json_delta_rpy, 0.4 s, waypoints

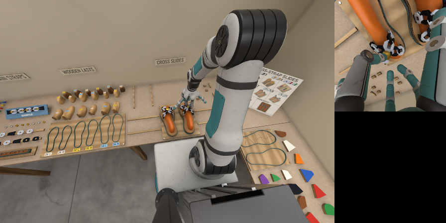R 469 -41 133, 0 0 -100, 100 8 0, 35, tips 0 -25 147, 110 -36 131, 15 20 147, -15 21 147, -110 -36 131. Base. Camera 7 177 862, 49 -7 -87, -15 -99 0

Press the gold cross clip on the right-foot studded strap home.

{"arm": {"position": {"x": 7.3, "y": 0.7, "z": -15.6}, "rotation": {"roll": 0.0, "pitch": 0.0, "yaw": -0.3}, "thumb": {"thumb_x": 0.0, "thumb_y": -0.4, "thumb_z": 0.0}, "index": {"index_x": 1.9, "index_y": -0.7, "index_z": -1.7}, "middle": {"middle_x": 0.2, "middle_y": 0.1, "middle_z": 0.0}, "ring": {"ring_x": -0.2, "ring_y": 0.1, "ring_z": 0.0}, "little": {"little_x": -2.2, "little_y": -0.3, "little_z": -1.7}}, "base": {"forward": 0.2, "left": 0.0, "turn_left": 0.0}}
